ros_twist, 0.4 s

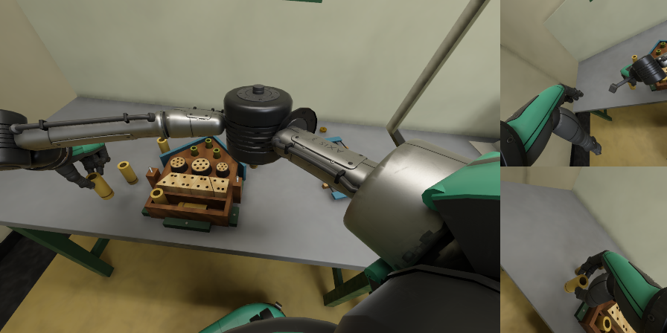R 532 134 130, -1 1 -100, 97 -24 -1, 23, tips 15 29 124, 23 67 125, 6 68 125, -10 42 56, -22 42 51. L 410 331 396, 0 0 -100, -99 16 0, 96, tips 15 12 123, 21 -106 124, 4 -106 125, -13 -107 122, -28 -104 102. Base. Head -28 43. Camera 114 -38 504, 58 -34 -74, -46 -88 5

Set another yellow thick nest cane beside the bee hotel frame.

right_twist: {linear: {x: -0.094, y: -0.150, z: 0.139}, angular: {x: 0.00, y: 0.00, z: 0.00}}
right_gripper: {position: 0.008}
right_thumb: {thumb_x: 0.001, thumb_y: 0.002, thumb_z: 0.000}
right_index: {index_x: 0.000, index_y: 0.000, index_z: 0.000}
right_middle: {middle_x: 0.000, middle_y: 0.000, middle_z: 0.000}
right_ring: {ring_x: 0.000, ring_y: 0.000, ring_z: 0.000}
right_little: {little_x: 0.000, little_y: 0.000, little_z: 0.000}
left_twist: {linear: {x: 0.000, y: 0.000, z: 0.000}, angular: {x: 0.00, y: 0.00, z: 0.00}}
left_gripper: {position: 0.096}
left_thumb: {thumb_x: 0.000, thumb_y: 0.000, thumb_z: 0.000}
left_index: {index_x: 0.000, index_y: 0.000, index_z: 0.000}
left_middle: {middle_x: 0.000, middle_y: 0.000, middle_z: 0.000}
left_ring: {ring_x: 0.000, ring_y: 0.000, ring_z: 0.000}
left_little: {little_x: 0.000, little_y: 0.000, little_z: 0.000}
cmd_vel: {linear: {x: 0.000, y: 0.000}, angular: {z: 0.000}}
head: {pan: 0.00, tilt: 0.00}
